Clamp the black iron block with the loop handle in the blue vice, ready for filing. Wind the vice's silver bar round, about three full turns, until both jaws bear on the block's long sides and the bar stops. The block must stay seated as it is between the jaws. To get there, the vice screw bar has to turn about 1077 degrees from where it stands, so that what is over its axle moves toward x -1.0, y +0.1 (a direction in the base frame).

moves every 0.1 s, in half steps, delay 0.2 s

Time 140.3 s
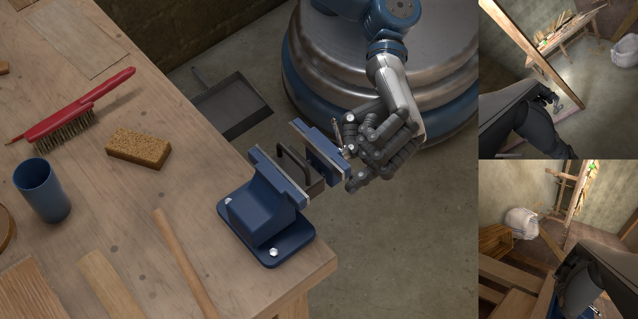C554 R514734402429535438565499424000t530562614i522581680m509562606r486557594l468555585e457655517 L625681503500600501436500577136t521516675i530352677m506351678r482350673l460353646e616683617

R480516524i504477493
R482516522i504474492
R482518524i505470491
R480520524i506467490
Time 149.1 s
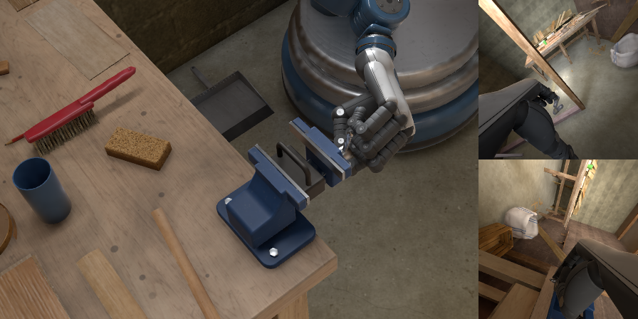C554 R510734406430534438565497424000t530562614i524569677m509562606r486557594l468555585e454654521 L624681503500600501436500577136t521516675i530352677m506351678r482350673l460353646e616683617

hold
hold
hold
R498498518
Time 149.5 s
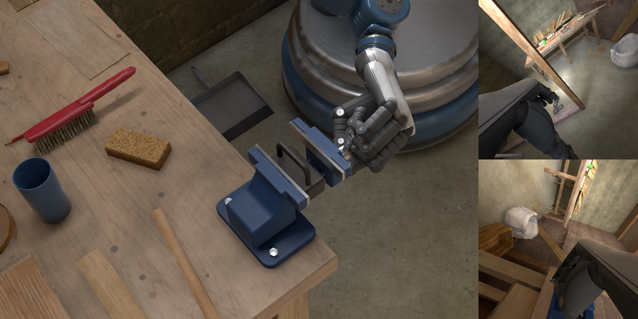C554 R510734406430534438565497424000t530562614i524567677m509562606r486557594l468555585e454654521 L624681503500600501436500577136t521516675i530352677m506351678r482350673l460353646e616683617

hold
Ri507471486
R498498518
Ri507472486
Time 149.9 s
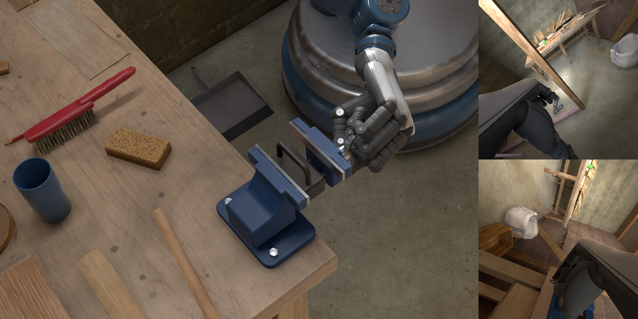C554 R510734406430534438565497424000t530562614i525566676m509562606r486557594l468555585e454654521 L624681503500600501436500577136t521516675i530352677m506351678r482350673l460353646e616683617

Ri507473486
hold
Ri506474487
hold
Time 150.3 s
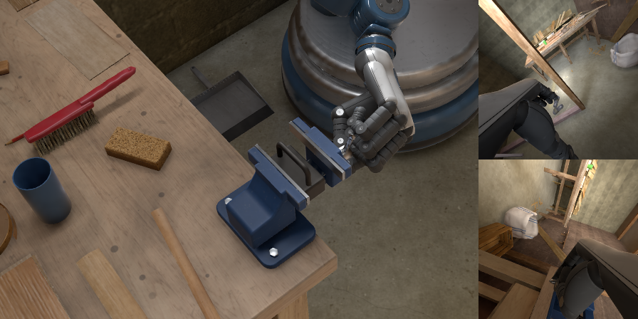C554 R510734406430534438565497424000t530562614i525565676m509562606r486557594l468555585e454654521 L624681503500600501436500577136t521516675i530352677m506351678r482350673l460353646e616683617

R502498520i506475488
Ri506476488
R500500518
hold
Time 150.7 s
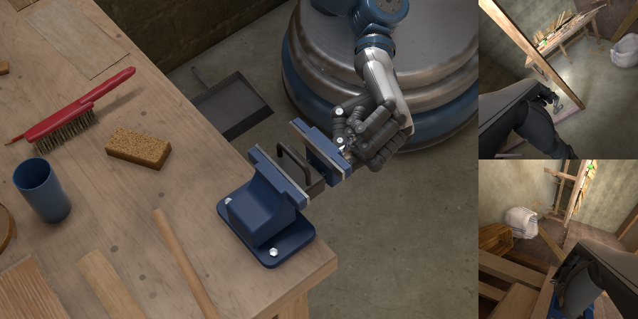C554 R510734406430534438565497424000t530562614i525566676m509562606r486557594l468555585e453654521 L624681503500600501436500577136t521516675i530352677m506351678r482350673l460353646e616683617

Ri505477489
hold
Ri505478490
hold
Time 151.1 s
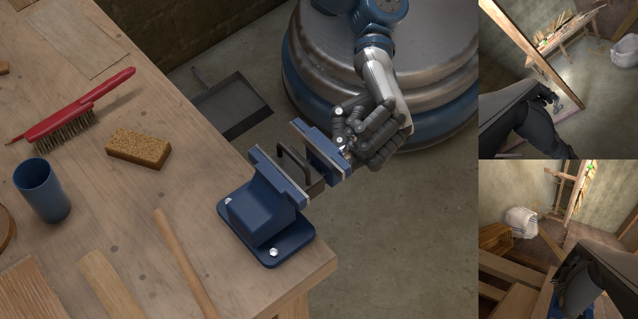C554 R510734406430534438565497424000t530562614i525565676m509562606r486557594l468555585e453654521 L624681503500600501436500577136t521516675i530352677m506351678r482350673l460353646e616683617

Ri505478490
Ri505479490
hold
Ri504481491
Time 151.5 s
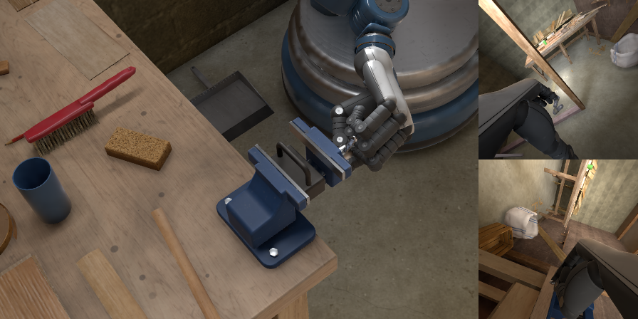C554 R510734406430534438565497424000t530562614i525565676m509562606r486557594l468555585e453654521 L624681503500600501436500577136t521516675i530352677m506351678r482350673l460353646e616683617

Ri504482491
Ri504482492
hold
hold
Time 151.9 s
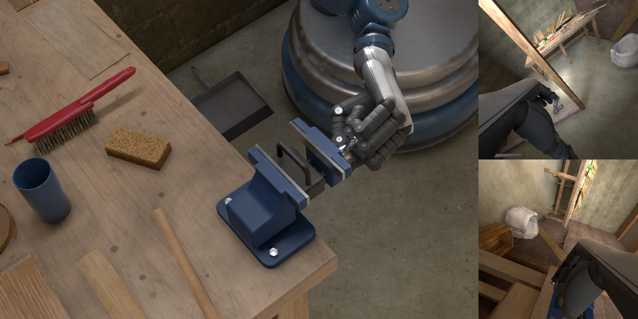C554 R510734407430534438565497424000t530562614i525564676m509562606r486557594l468555585e453654521 L624681503500600501436500577136t521516675i530352677m506351678r482350673l460353646e616683617

Ri503483492
hold
hold
Ri503482492
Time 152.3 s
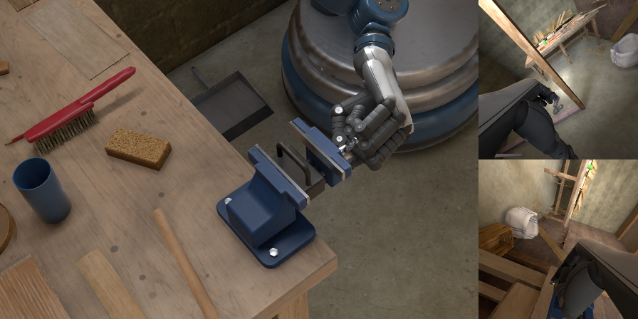C554 R510734407430534438566497425000t530562614i525565676m509562606r486557594l468555585e453654521 L624681503500600501436500577136t521516675i530352677m506351678r482350673l460353646e616683617

Ri501486493
Ri502485493
hold
R501498510i501486493
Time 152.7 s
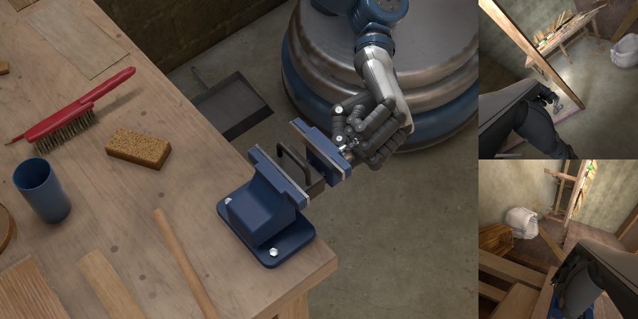C554 R510734407430534438566497425000t529561614i526563675m509562606r486557594l468555585e453654521 L624681503500600501436500577136t521516675i530352677m506351678r482350673l460353646e616683617

Ri500490495
Ri501490495
Ri502489495
hold
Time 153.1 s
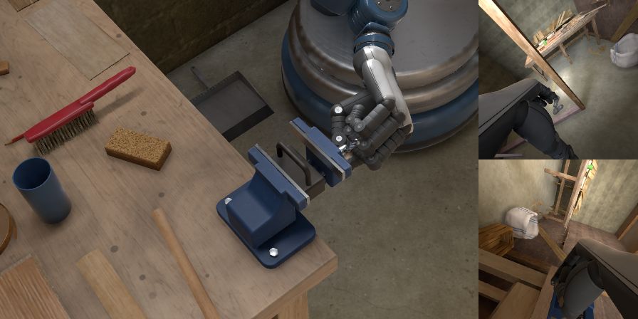C554 R510734407430534438566497425000t530562614i525563675m509562606r486557594l468555585e453654521 L624681503500600501436500577136t521516675i530352677m506351678r482350673l460353646e616683617

R503496508i502489495
Ri501490495
Ri501491496
hold
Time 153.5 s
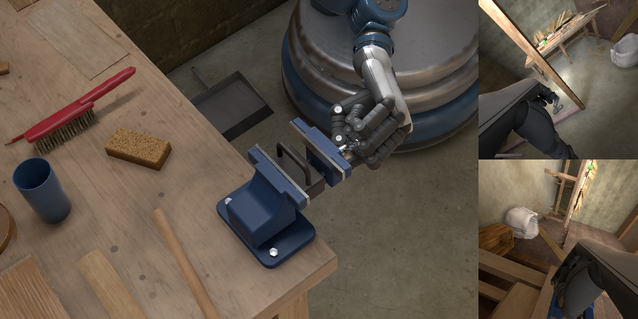C554 R510734407430534438566497425000t530562614i525563675m509562606r486557594l468555585e453654521 L624681503500600501436500577136t521516675i530352677m506351678r482350673l460353646e616683617

Ri501493497
Ri500493497
Ri500494497
Ri500495498
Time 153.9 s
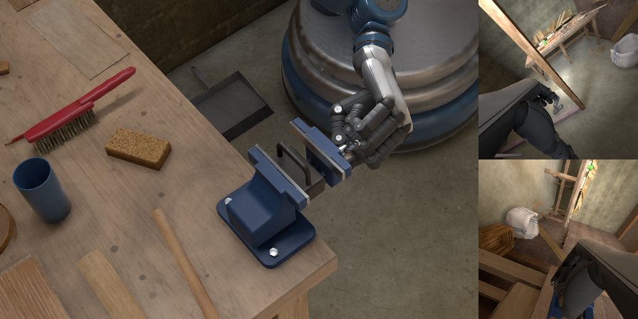C554 R510734407430534438566498425000t530562614i525563675m509562606r486557594l468555585e453654521 L624681503500600501436500577136t521516675i530352677m506351678r482350673l460353646e616683617

hold
R503496506i499496498
Ri498499499
Ri498499500
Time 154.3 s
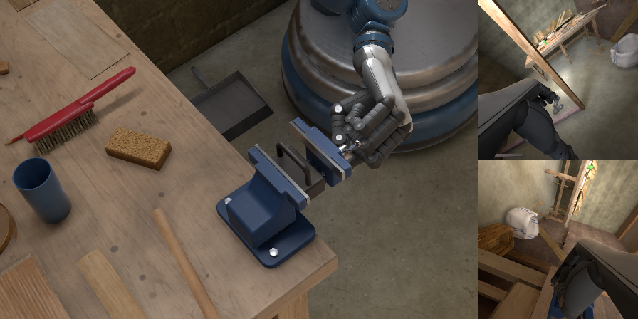C554 R510734408430534438566498425000t530562614i525563675m509562606r486557594l468555585e453654521 L624681503500600501436500577136t521516675i530352677m506351678r482350673l460353646e616683617

Ri499498499
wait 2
Ri498498499
hold
Ri498499500
hold
